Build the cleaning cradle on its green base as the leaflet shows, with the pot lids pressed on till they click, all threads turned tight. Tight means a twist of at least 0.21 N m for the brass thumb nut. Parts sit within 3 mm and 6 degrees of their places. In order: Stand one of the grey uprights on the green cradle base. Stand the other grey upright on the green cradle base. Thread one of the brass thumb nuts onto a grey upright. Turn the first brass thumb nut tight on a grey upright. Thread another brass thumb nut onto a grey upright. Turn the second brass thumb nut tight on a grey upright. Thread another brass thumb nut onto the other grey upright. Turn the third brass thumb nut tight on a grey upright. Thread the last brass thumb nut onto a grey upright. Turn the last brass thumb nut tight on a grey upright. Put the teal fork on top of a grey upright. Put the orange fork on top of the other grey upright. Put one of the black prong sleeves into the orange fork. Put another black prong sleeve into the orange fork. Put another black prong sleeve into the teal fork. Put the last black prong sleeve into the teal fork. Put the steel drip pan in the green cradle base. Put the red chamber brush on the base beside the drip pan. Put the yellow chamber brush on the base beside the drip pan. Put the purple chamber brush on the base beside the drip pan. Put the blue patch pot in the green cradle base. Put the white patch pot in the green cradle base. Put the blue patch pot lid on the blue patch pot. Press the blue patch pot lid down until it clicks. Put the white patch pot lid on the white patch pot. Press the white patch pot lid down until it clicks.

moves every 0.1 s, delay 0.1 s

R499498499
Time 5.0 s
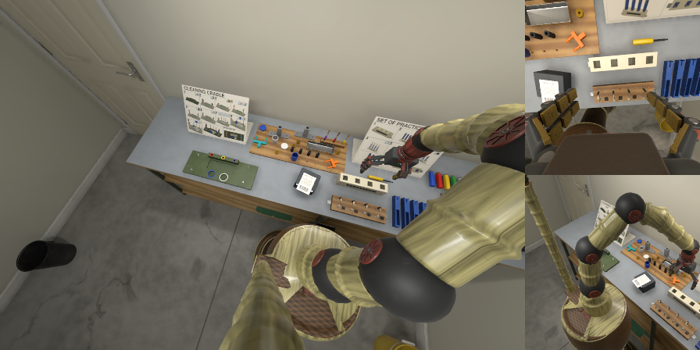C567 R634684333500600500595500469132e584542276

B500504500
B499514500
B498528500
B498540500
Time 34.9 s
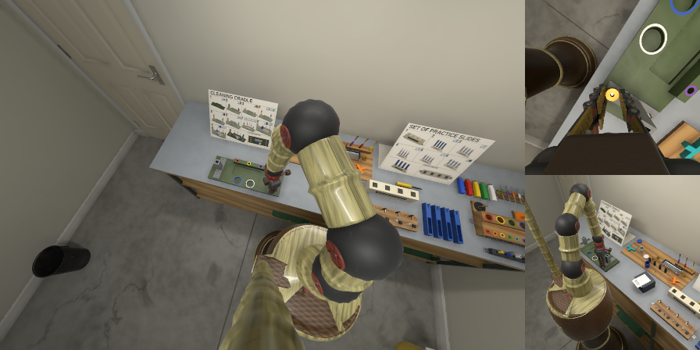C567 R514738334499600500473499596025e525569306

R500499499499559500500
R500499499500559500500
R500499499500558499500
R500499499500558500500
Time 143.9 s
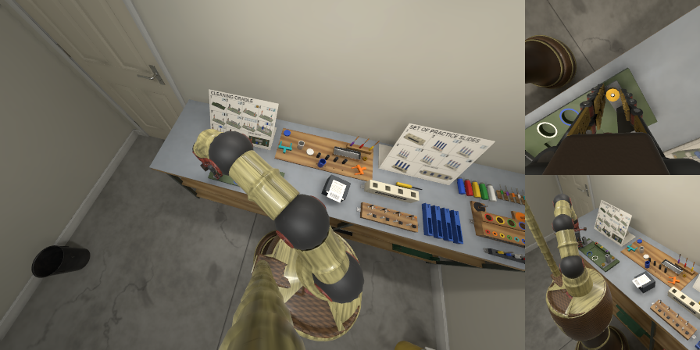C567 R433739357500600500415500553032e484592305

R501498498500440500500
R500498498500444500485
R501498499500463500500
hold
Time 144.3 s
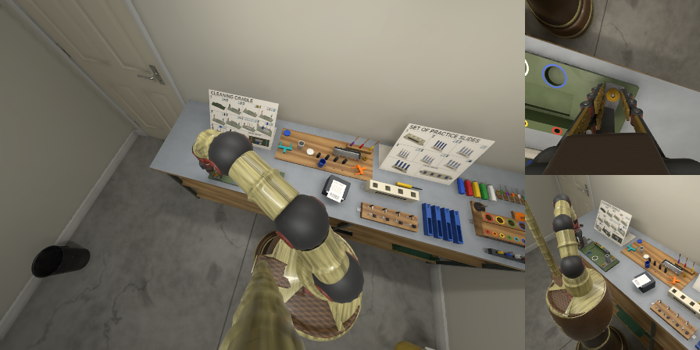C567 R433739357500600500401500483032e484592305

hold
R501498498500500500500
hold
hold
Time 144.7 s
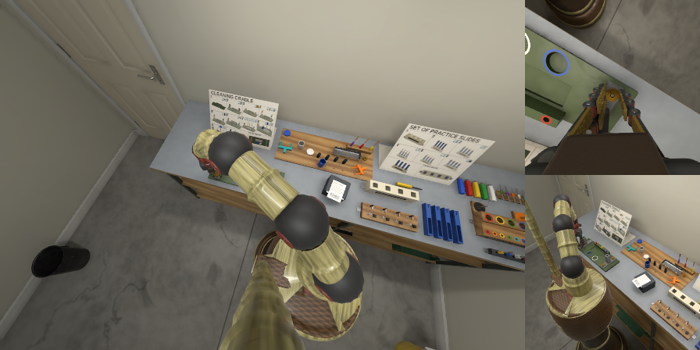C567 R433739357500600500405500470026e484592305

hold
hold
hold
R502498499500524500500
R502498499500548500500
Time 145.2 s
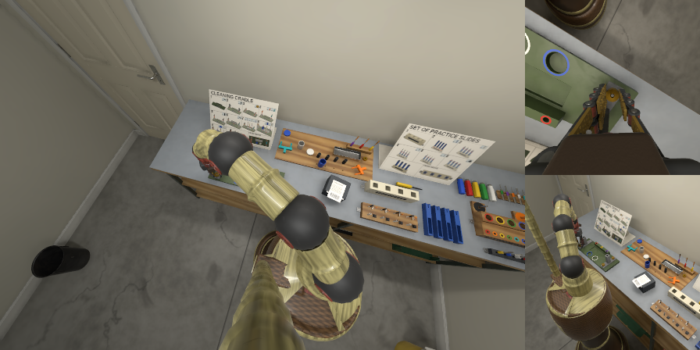C567 R433739357500600500402500480025e484592305

R502498499500560500490
R502498499500561500500
R502498499500562500500
R502498499500562500500
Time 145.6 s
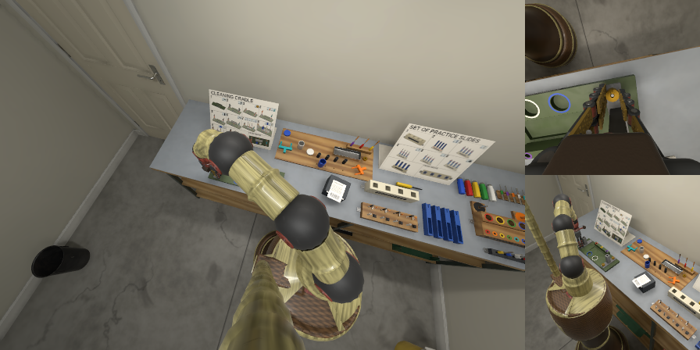C567 R433739357500600500414500551025e484592305

R502498499500562500500
R502498499500562500500
R502498499500562500500
R502498499500562500500
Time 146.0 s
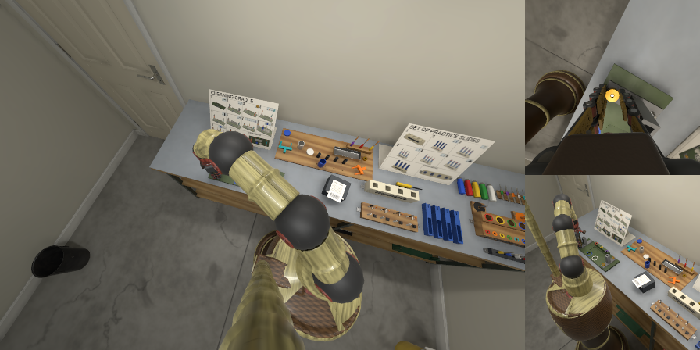C567 R433739357500600500493500600025e484592305

R502498499500562500500
R502498499500562500500
R502498499500561500500
R502498499500561500500
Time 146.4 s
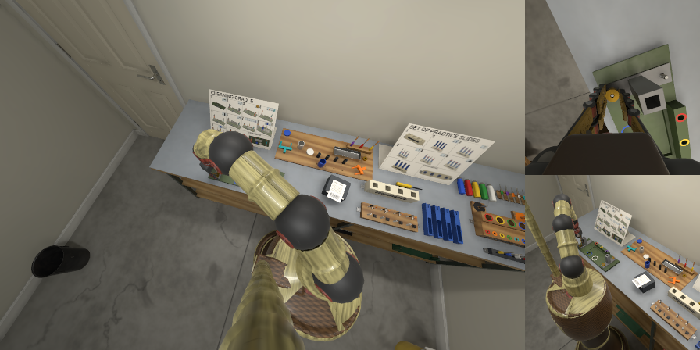C567 R433739357500600501563500577025e484592305

R502498499500562500500
R502498499500562500500
R502498499500562500500
R502498499500562500500
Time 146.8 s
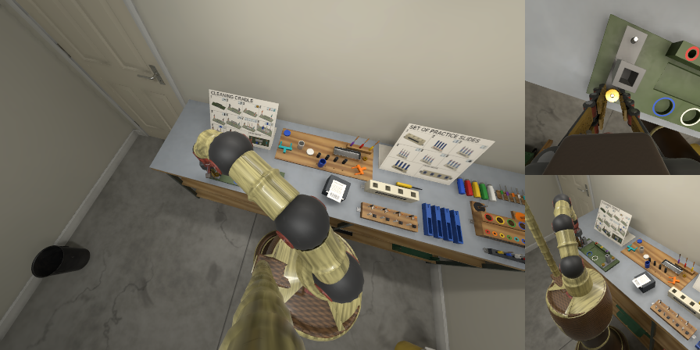C567 R433739357500600501600500503025e484592305

R502498499500562500500
R502498499500558500510
R502498499500538500507
R502498499500516500500
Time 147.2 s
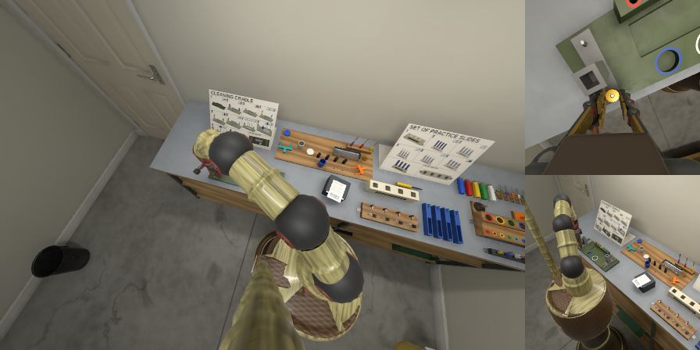C567 R433739357500600501568501427025e484592305

hold
hold
hold
R500497498500496500500
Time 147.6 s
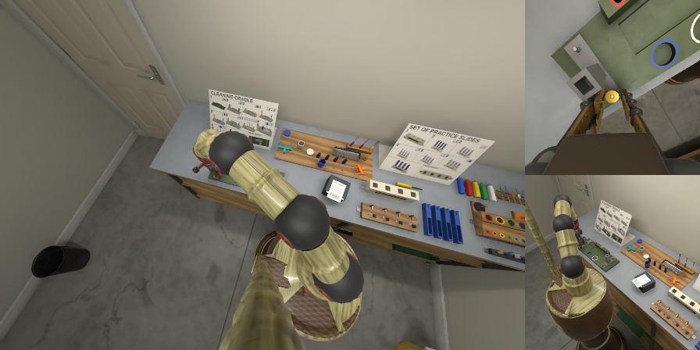C567 R434739357500600500566501425032e484592305

R500498498500476500500
R500498499500455500500
R501498499501442500500
R501498499501440500500
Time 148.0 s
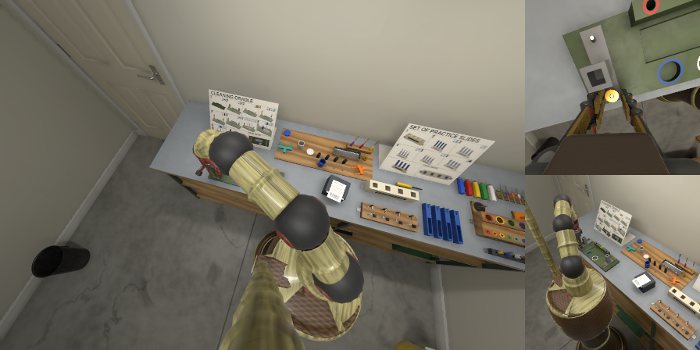C567 R433739357500600500591500459032e484592305

R501498498500439500500
R500498499500439500500
R500498499500439500500
R501498499500439500500
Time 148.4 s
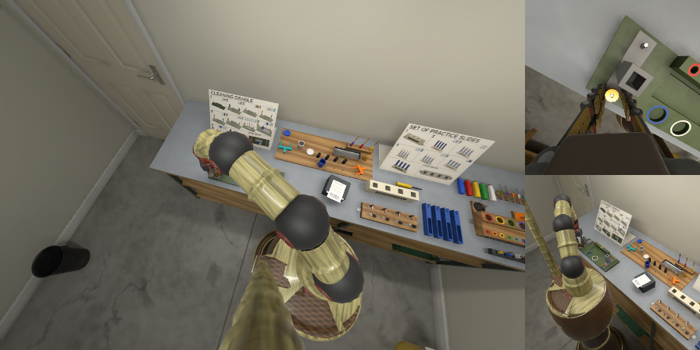C567 R433739357499600500591500542032e484592305

R501498499500439500500
R501498499500440500500
R501498499501440500500
R500498499501439500500
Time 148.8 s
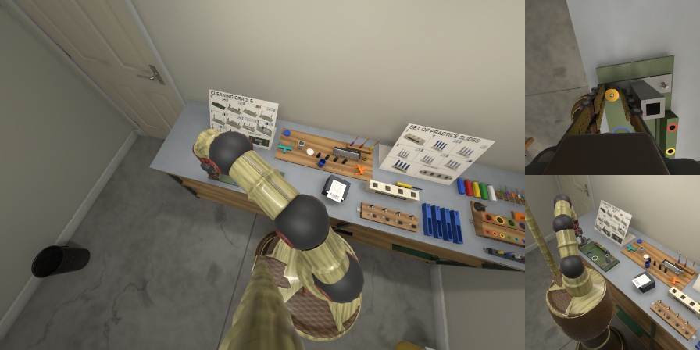C567 R433739357500600500517500598032e484593305

R500498498500439500500
R500498498500439500500
R501498499500439500500
R501498499500439500500
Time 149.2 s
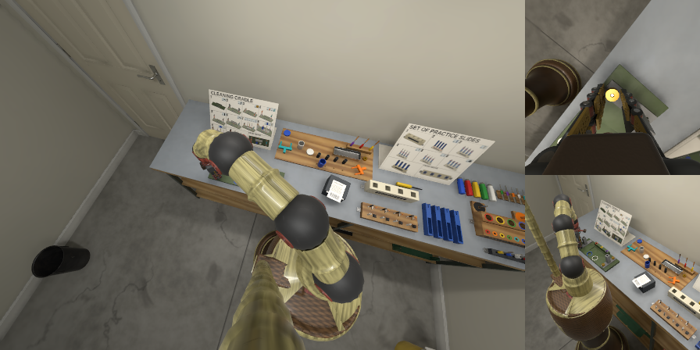C567 R433739357500600500445500584032e484593305

R501498498500439500500
R501498498500440500500
R501498498500440500500
R501498499500443501485
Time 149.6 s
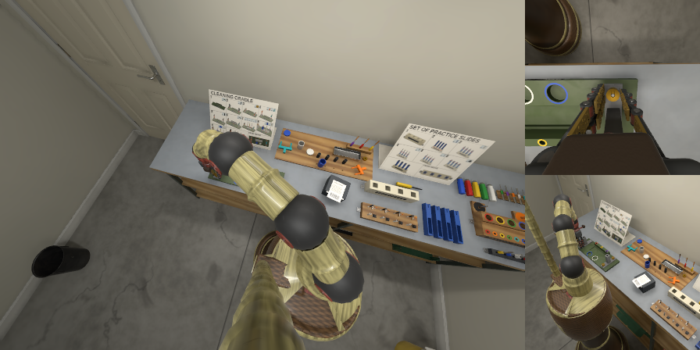C567 R433739357501600500401501513032e484593305

R501498499500463501500
R501498499500485500500
hold
R500498498
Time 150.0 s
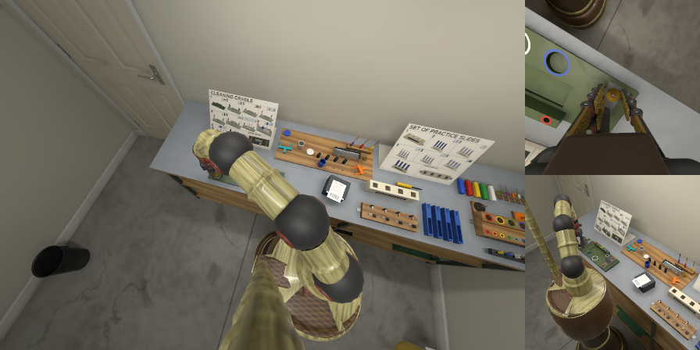C567 R433739357500600500405500470031e484593305

hold
hold
hold
hold
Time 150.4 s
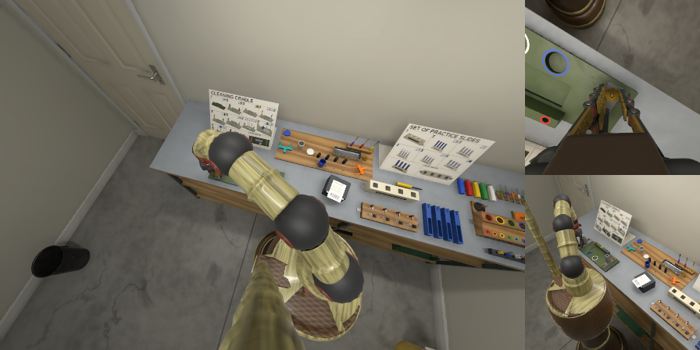C567 R433739357500600500405500470025e484593305

hold
R502498499500524500500
R502498499500548500500
R502498499500560500500
R502498499500561500500
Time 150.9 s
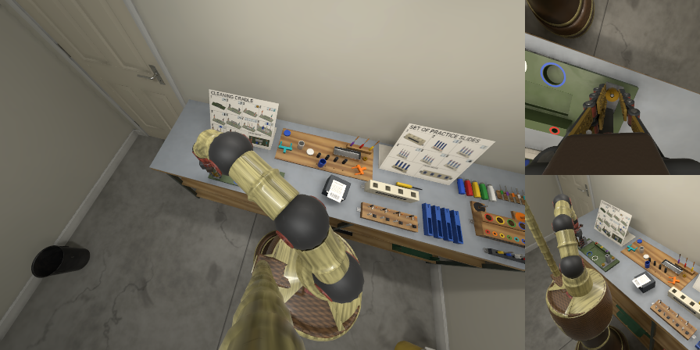C567 R433739357500600500400500501025e484593305

R502498499500562500500
R502498499500562500500
R502498499500562500500
R502498499500562500500
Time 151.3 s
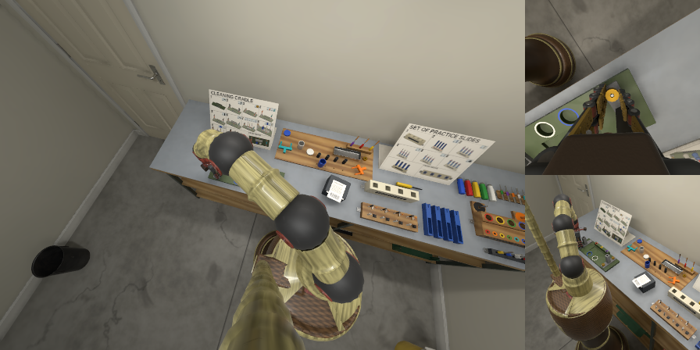C567 R433739357500600500435500576025e484593305

R502498499500562500500
R502498499500561500500
R502498499500561500500
R501498499500562500500
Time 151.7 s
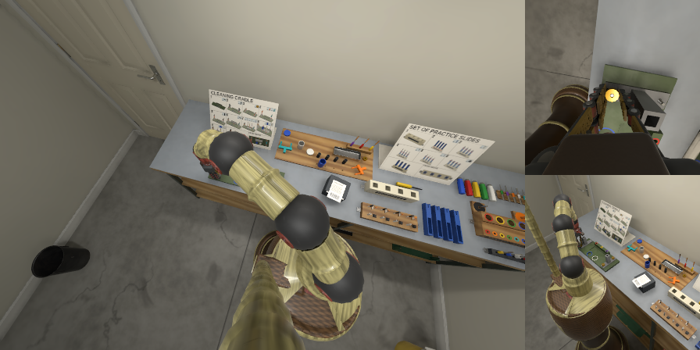C567 R433739357500600501515499599025e484592305

R501498499500562500500
R501498499500562500500
R501498499500561500500
R501498499500561500500
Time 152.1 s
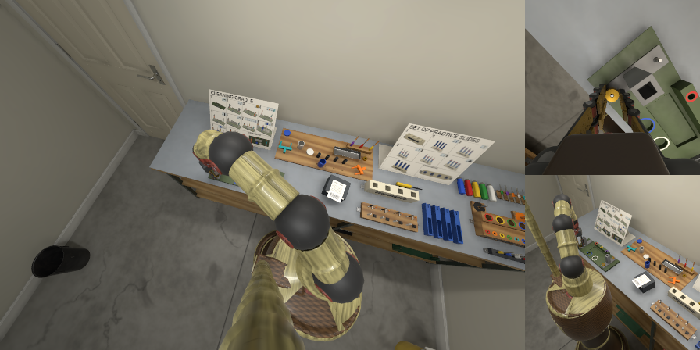C567 R433739357500600501590500544025e484593305

R501498499500561500500
R501498499500561500500
R501498499500561500500
R501498499500558500510
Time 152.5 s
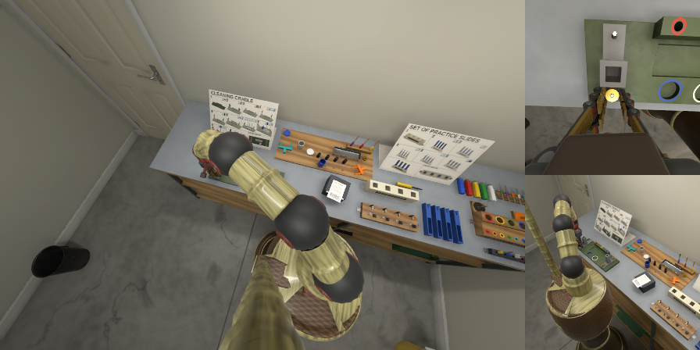C567 R433739357500600501592500461025e484593305

R501498499500538500507
hold
R502498500500503500500
hold
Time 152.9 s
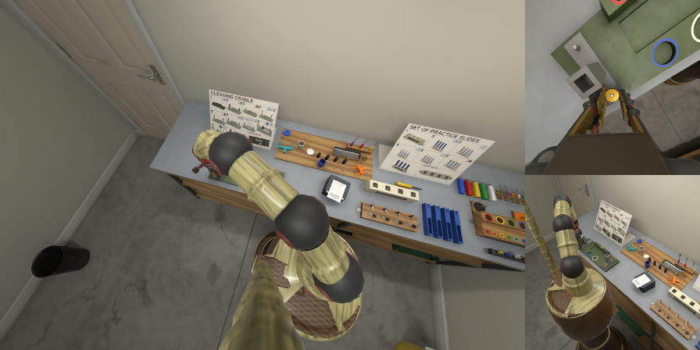C567 R433739357500600500567500425025e484593305

R501497499
R500497498501496500500
R500498498501476500500
R501498498500454500500
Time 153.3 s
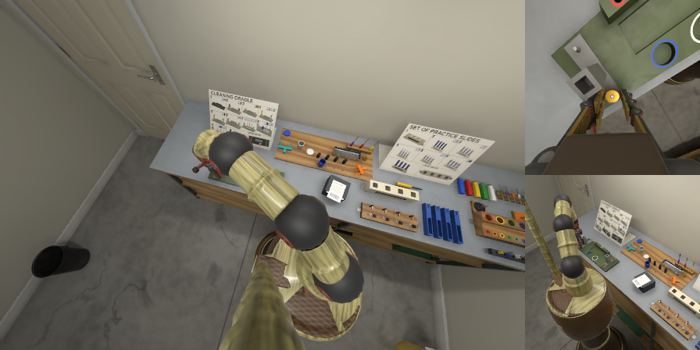C567 R433739357500600501569501428032e484592305

R501498499500442500500
R501498499500439500500
R501498499500439500500
R501498499500439500500
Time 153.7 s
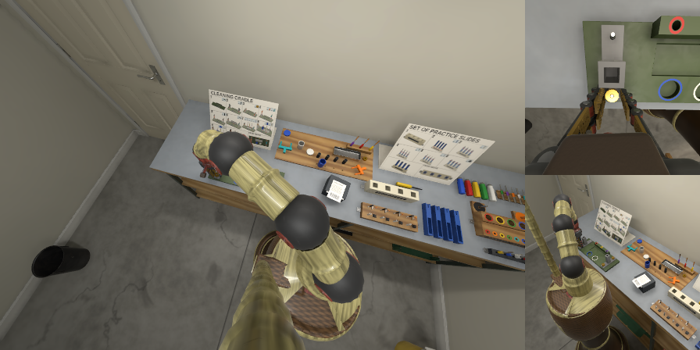C567 R433739357500600501599500490032e484592305

R500498499500439500500
R500498499500439500500
R500498499500440500500
R501498499500440500500
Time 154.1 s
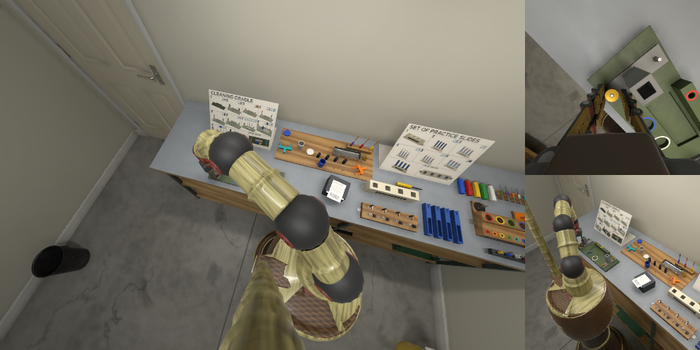C567 R433739357500600500573500569032e484593305

R501498498500439500500
R501498498500439500500
R501498498500439500500
R501498499500439500500
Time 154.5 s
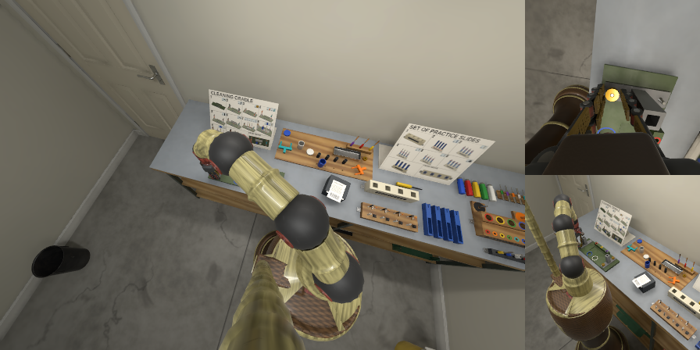C567 R433739357500600500496500600032e484593305

R500498499501439500500
R500498499501439501500
R501498498500439500500
R501498499500440500500
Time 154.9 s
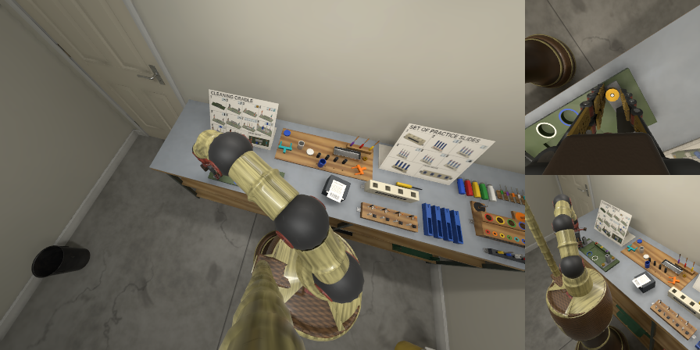C567 R433739357500600501421500562032e484593305

R500498499500440500500
R501498498500443500468
R501498498500463500500
R501498498500485500500
